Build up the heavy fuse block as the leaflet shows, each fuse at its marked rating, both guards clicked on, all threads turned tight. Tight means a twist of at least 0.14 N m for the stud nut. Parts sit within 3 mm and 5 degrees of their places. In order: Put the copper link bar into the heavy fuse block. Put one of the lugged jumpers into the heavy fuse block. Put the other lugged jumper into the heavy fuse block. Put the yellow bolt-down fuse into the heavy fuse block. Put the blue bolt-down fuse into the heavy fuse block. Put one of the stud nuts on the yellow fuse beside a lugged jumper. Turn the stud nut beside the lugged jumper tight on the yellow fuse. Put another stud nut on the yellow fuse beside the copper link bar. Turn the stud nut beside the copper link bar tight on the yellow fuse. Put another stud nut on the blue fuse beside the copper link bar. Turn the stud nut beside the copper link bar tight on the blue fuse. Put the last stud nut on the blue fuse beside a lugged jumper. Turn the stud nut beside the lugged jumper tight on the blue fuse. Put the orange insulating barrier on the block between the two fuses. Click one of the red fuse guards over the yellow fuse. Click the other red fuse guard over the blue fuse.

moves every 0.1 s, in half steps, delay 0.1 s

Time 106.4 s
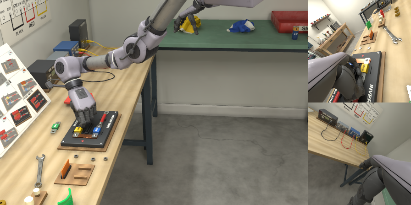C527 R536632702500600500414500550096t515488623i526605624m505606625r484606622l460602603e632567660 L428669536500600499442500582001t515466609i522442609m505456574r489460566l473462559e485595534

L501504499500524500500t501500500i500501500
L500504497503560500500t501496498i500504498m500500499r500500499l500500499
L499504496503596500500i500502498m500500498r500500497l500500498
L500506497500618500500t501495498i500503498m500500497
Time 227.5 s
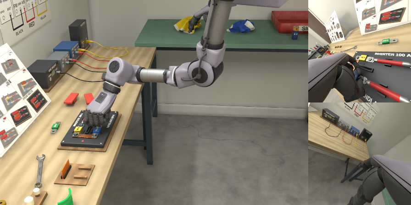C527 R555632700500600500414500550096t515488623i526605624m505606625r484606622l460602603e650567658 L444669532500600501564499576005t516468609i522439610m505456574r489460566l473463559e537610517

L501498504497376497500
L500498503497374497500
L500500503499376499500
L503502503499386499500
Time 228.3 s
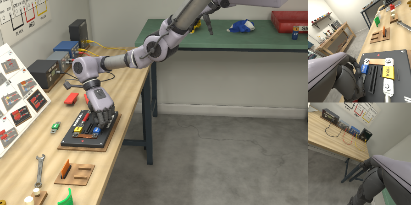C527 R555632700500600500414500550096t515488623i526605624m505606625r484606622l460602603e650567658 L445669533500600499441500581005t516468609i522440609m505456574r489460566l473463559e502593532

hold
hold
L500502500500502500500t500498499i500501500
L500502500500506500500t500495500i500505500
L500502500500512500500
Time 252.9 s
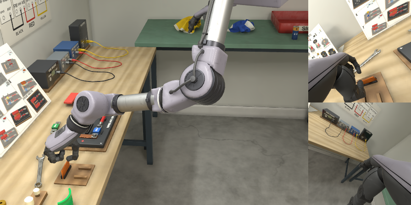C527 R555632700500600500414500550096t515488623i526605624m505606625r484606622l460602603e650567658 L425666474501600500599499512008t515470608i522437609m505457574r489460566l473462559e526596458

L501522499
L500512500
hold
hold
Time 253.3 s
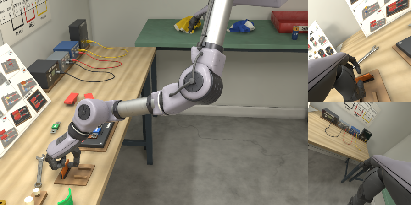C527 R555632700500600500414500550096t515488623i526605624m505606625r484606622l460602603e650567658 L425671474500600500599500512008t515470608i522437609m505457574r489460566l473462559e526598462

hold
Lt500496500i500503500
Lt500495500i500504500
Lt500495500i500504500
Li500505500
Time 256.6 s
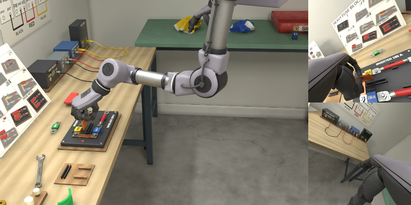C527 R555632700500600500414500550096t515488623i526605624m505606625r484606622l460602603e650567658 L434660526494600499599506516000t515462608i521448609m505456563r488458556l472460552e537611499

L504518521
L501512504
L501508499
L500506500
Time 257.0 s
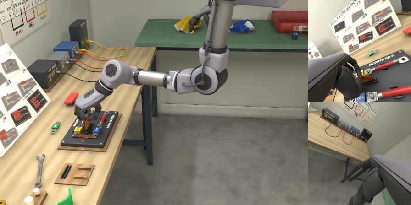C527 R555632700500600500414500550096t515488623i526605624m505606625r484606622l460602603e650567658 L435663531493600499598507516000t515462608i521448609m505456563r488458556l472460552e538611505

hold
hold
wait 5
L501500499491500503500
L501502499484500504500
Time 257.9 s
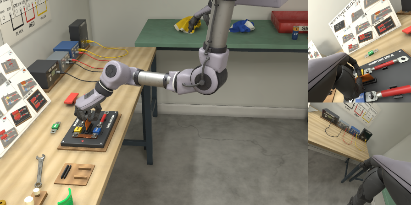C527 R555632700500600500414500550096t515488623i526605624m505606625r484606622l460602603e650567658 L435663531493600500598507516000t515462608i521448609m505456563r488458556l472460552e538611505

L501506501486500503500
L499508501
L499506501
L501506501
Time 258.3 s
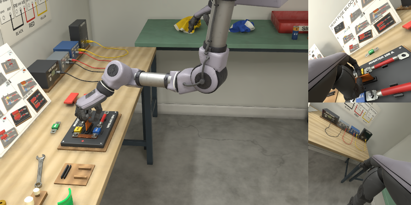C527 R555632700500600500414500550096t515488623i526605624m505606625r484606622l460602603e650567658 L435664530491599491598510516000t515462608i521448609m505456563r488458556l472460552e538611507

L501504504
L501502504503500500500
L499502501507500499500
L499506496510500499500
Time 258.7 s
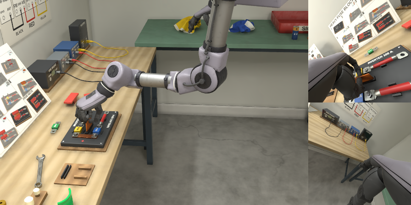C527 R555632700500600500414500550096t515488623i526605624m505606625r484606622l460602603e650567658 L435665531491599492598510516000t515462608i521448609m505456563r488458556l472460552e538611508

L500508494510500499500
L500508494508500500500
hold
hold
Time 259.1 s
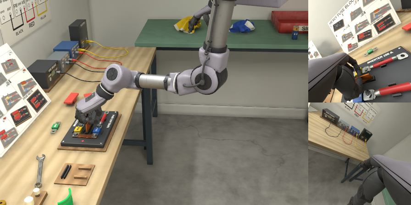C527 R555632700500600500414500550096t515488623i526605624m505606625r484606622l460602603e650567658 L435666531492600499598508516000t515462608i521448609m505456563r488458556l472460552e538611505

L500502500
hold
L500500500t501497499r500499500
Lt500499500i500501500
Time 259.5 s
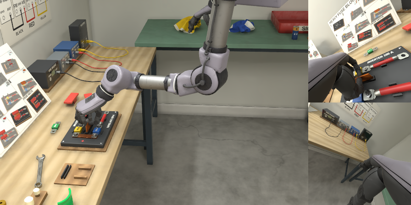C527 R555632700500600500414500550096t515488623i526605624m505606625r484606622l460602603e650567658 L435667530492600499598508516000t515462608i521448609m505456563r488458556l472460552e538611505

L500498500t500501500i500499500r500501500
Lr500501500
Lt500501500i500499500
L500496500t500501500i500499500
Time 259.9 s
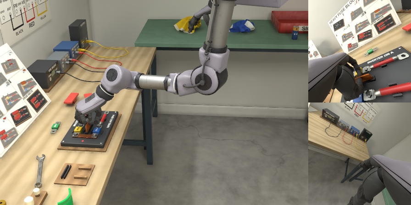C527 R555632700500600500414500550096t515488623i526605624m505606625r484606622l460602603e650567658 L435667530492600499598508516000t515463608i521447609m505456563r488458556l472460552e538611505

L500490500t500503500i500497500
L500478500t500507500i501492500m500501503r500501503l500501502
L500470500m500500506r500501505l500501504
L500464500t500503500m500500506r500500507l500501505
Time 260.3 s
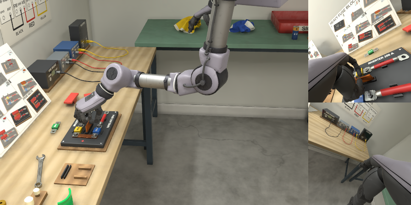C527 R555632700500600500414500550096t515488623i526605624m505606625r484606622l460602603e650567658 L435665530492600499598508516001t515466608i522444609m505456564r488458556l472461552e538611505

L500466500i500498500m500500506r500501506l500501505
L500478500m500500505r500501505l500501504
Lm500500504
L500498500r500500502
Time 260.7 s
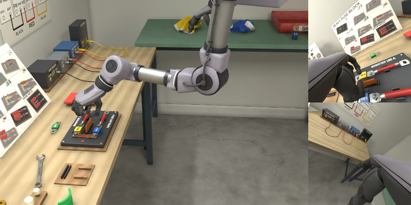C527 R555632700500600500414500550096t515488623i526605624m505606625r484606622l460602603e650567658 L435658530492600499598508516007t515469608i522439609m505456572r489460564l473462558e539611504

hold
Li500499501
Lt500503504i500495506m500501505
Lt500514513i501482515m500495523
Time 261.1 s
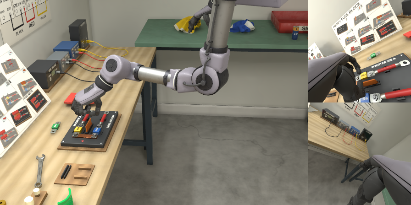C527 R555632700500600500414500550096t515488623i526605624m505606625r484606622l460602603e650567658 L435658530492600499598508516007t515469608i522438610m505456574r489460566l473462559e539611504

Lt500530516i503467515m500475542
Lt500535511i503466508m500451543
Lt500529502i502475500m500449528
Lm500463508
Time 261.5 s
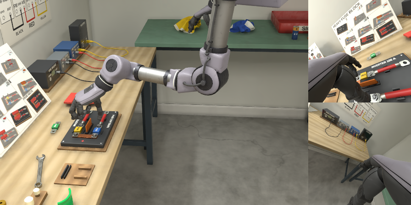C527 R555632700500600500414500550096t515488623i526605624m505606625r484606622l460602603e650567658 L435658530492600499598508516075t515502625i525401626m505423622r489460566l473462559e538611504

Lm500480501
hold
hold
hold
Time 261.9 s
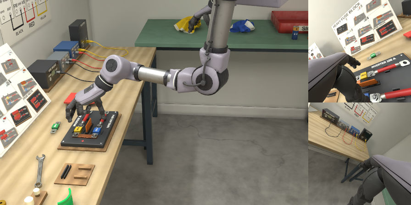C527 R555632700500600500414500550096t515488623i526605624m505606625r484606622l460602603e650567658 L435658530492600499598508516096t515512623i526396625m505394625r489460566l473462559e538611504

L491492517499524499500
L484486532500550497500
L477484545500570497500
L475492549499578496500
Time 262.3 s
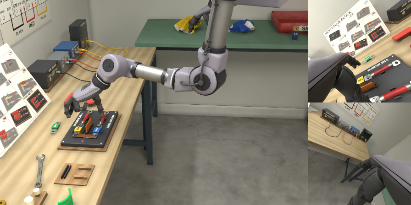C527 R555632700500600500414500550096t515488623i526605624m505606625r484606622l460602603e650567658 L433656535493600501600507493096t515512623i526396625m505394625r489460566l473462559e537611504

L474494553499582496500
L471494553499582496500
L471496553499584496500
L474496553499582496500
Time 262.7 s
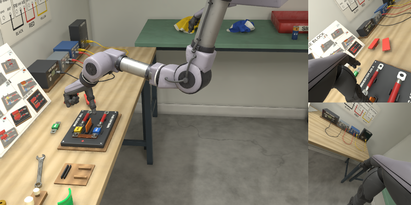C527 R555632700500600500414500550096t515488623i526605624m505606625r484606622l460602603e650567658 L427655546497600501580503440096t515512623i526396625m505394625r489460566l473462559e525609502

L474494553497582497500
L475494549497576497500
L479496542499562499500
L485496531500548497500
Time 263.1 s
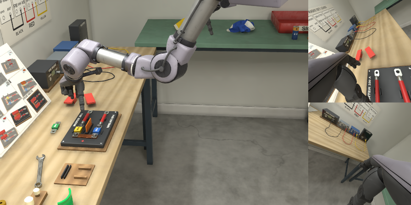C527 R555632700500600500414500550096t515488623i526605624m505606625r484606622l460602603e650567658 L422654556499600500536500407096t515512623i526396625m505394625r489460566l473462559e507602507

L494498517500526497500
L497498506500508500500
hold
L501502499500500500500
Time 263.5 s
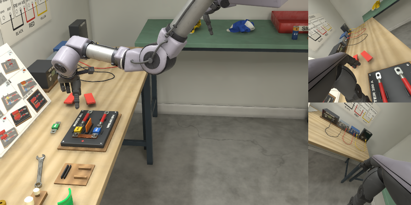C527 R555632700500600500414500550096t515488623i526605624m505606625r484606622l460602603e650567658 L421654559500600500521500402096t515512623i526396625m505394625r489460566l473462559e499597512

hold
hold
hold
hold
B502505492
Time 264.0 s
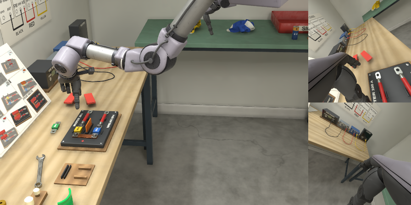C527 R555632700500600500414500550096t515488623i526605624m505606625r484606622l460602603e650567658 L421654559500600500520500402096t515512623i526396625m505394625r489460566l473462559e499597512

B507515477
B513526458
B517535444
B520540435
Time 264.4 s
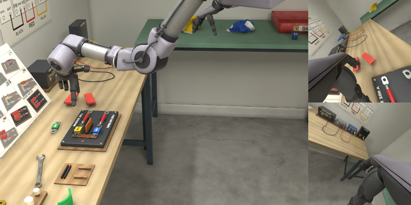C527 R561632697500600500418500557096t515488623i526605624m505606625r484606622l460602603e652566650 L416654568500600500512500401096t515512623i526396625m505394625r489460566l473462559e493597513

B521542431
B521541433
B518536441
B515529453
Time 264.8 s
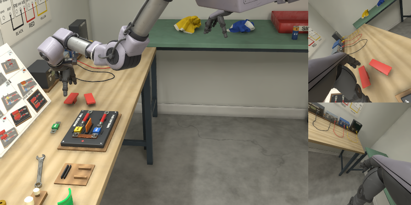C527 R574632689500600500431500572096t515488623i526605624m505606625r484606622l460602603e655566625 L407654590500600500493500400096t515512623i526396625m505394625r489460566l473462559e472597522

B509518470
hold
L503500500
hold
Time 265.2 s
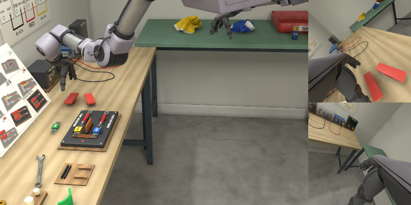C527 R578632685500600500436500577096t515488623i526605624m505606625r484606622l460602603e654566612 L404654599500600500486500401096t515512623i526396625m505394625r489460566l473462559e462597528

hold
hold
hold
hold
hold
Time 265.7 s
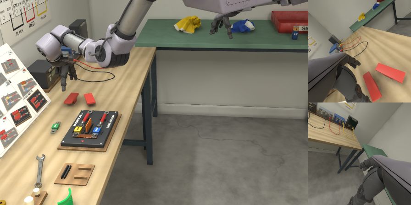C527 R578632685500600500436500577096t515488623i526605624m505606625r484606622l460602603e654567613 L405654599500600500486500401096t515512623i526396625m505394625r489460566l473462559e462597527

L501536501
L501566504
L503556503
L500528500
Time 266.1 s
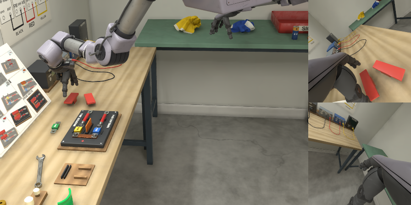C527 R578632685500600500436500577096t515488623i526605624m505606625r484606622l460602603e654567613 L405663599500600500486500401096t515512623i526396625m505394625r489460566l473462559e462596529

L499508499
L500504500
hold
hold
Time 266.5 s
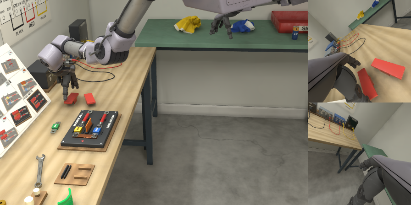C527 R578632685500600500436500577096t515488623i526605624m505606625r484606622l460602603e654567613 L405665599500600500486500401096t515512623i526396625m505394625r489460566l473462559e461596530

hold
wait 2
L499514501
L499526501500502500500
L499526501
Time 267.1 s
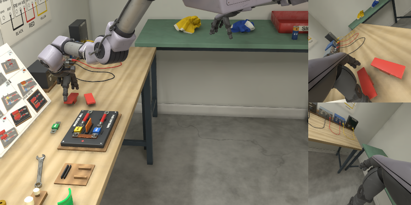C527 R578632685500600500436500577096t515488623i526605624m505606625r484606622l460602603e654567613 L405666599500600500486500401096t515512623i526396625m505394625r489460566l473462559e461595531

L500520500
L500514500
L501510501
hold
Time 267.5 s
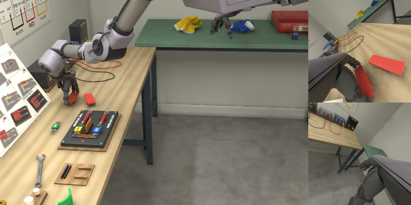C527 R578632685500600500436500577096t515488623i526605624m505606625r484606622l460602603e654567613 L405670599500600500485500401096t515512623i526396625m505394625r489460566l473462559e460593533

hold
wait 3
Lt500494502i500501501m500501500
Lt500490502i500505501m500504500
Lt500491501m500505500
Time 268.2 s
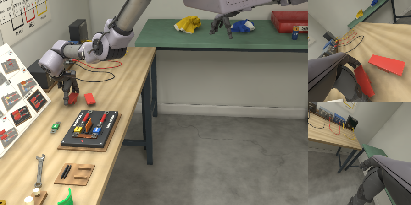C527 R578632685500600500436500577096t515488623i526605624m505606625r484606622l460602603e654567613 L405671599500600500485500401096t515509624i526397625m505394625r489460566l473462559e460593533

Li499505500m500505500
Lt500502500i500499500m500505500
Li500499500m500505500
Lt500499500i500501500m500499500
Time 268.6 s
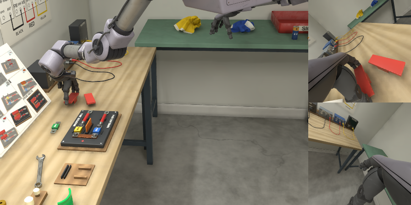C527 R578632685500600500436500577096t515488623i526605624m505606625r484606622l460602603e654567613 L405671599500600500485500401092t515506624i525399625m505400625r489460566l473462559e460593533

Lt501491501i500505501m500499500
Lt501486501i500506501m500502500r500500497l500500498
Lt500486501i500507501m500506500
Lm500507500r500500497l500500497
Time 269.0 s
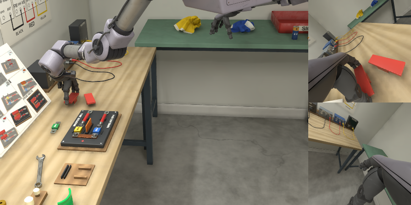C527 R578632685500600500436500577096t515488623i526605624m505606625r484606622l460602603e654567613 L405671599500600500485500401088t515503624i525400625m505399625r489460564l473462558e460593533

Li499508501m500507500r500500497
Ll500500498
Lr500500497l500500498
hold
Lt501487502m500506501r500499497l500499498
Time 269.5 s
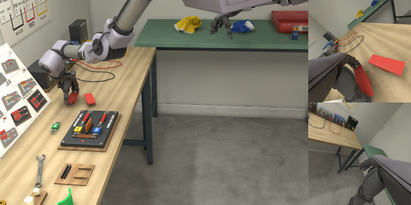C527 R578632685500600500436500577096t515488623i526605624m505606625r484606622l460602603e654567613 L405671599500600500485500401087t514503624i525401625m505400625r489460560l473462555e460593533

L500492500
L500478500r500499498l500499498
L500446497
L502414490r500499498l500499498
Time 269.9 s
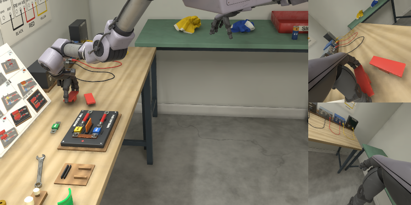C527 R578632685500600500436500577096t515488623i526605624m505606625r484606622l460602603e654567613 L405667599500600500485500401088t514503624i525401625m505401625r488459557l473461553e460594532

L511420456
L524446413499498499500
L538478380
L541492372
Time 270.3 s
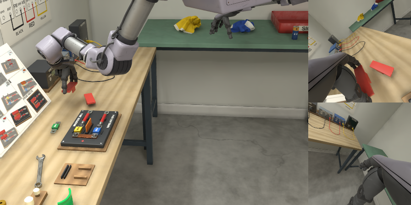C527 R578632685500600500436500577096t515488623i526605624m505606625r484606622l460602603e654566613 L408653588499600500486499401088t514503624i525401625m505401626r488458556l472460551e464601518

L539500371
L538502369500498497500
L538502369
L538502369499498499500
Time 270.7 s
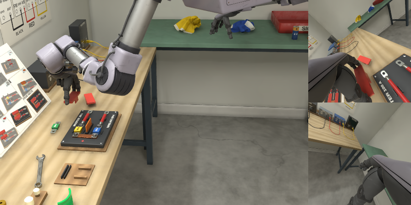C527 R578632685500600500436500577096t515488623i526605624m505606625r484606622l460602603e654566613 L416653561500600499487499401088t514503624i525401625m505401626r488458556l472460551e468602487

L538502369
L538502372
L532516395
L523532428
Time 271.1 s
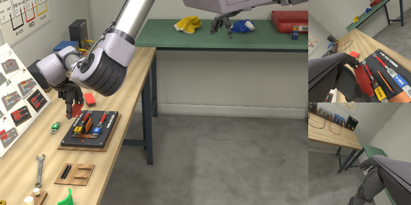C527 R578632685500600500436500577096t515488623i526605624m505606625r484606622l460602603e654566613 L424653534500600499487499401088t514503624i525401625m505401626r488458556l472460551e466584453

L513534465501498499500
L505522485
L500510497
L499506501
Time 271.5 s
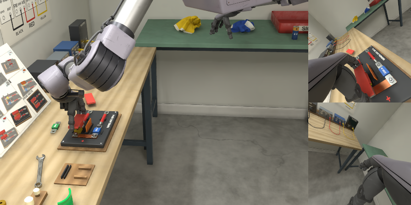C527 R578632685500600500436500577096t515488623i526605624m505606625r484606622l460602603e654566613 L426659528500600499488500401088t514503624i525401625m505401626r488458556l472460551e466577446

L500506500t502487501r500499500l500499500
hold
hold
hold
